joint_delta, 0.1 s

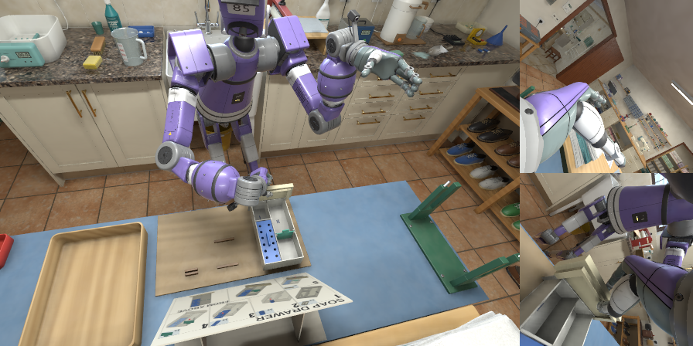R joints 75 31 -44 84 105 -103 -130, 459 -72 121, 13 57 -81, -96 26 3, 10, tips 15 28 124, 15 60 126, 7 45 63, -11 43 56. L joints 85 4 -5 127 3 -95 99, 563 140 565, 78 -63 3, -63 -78 2, 96, tips 15 12 123, 21 -106 124, 4 -106 125, -13 -107 122. Torso joints 432. Base. Camera 897 -399 863, -54 35 -77, 46 88 7

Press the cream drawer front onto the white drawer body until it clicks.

R483495493482483510472490t502520494i503482493m500500500r500500500 B500500500
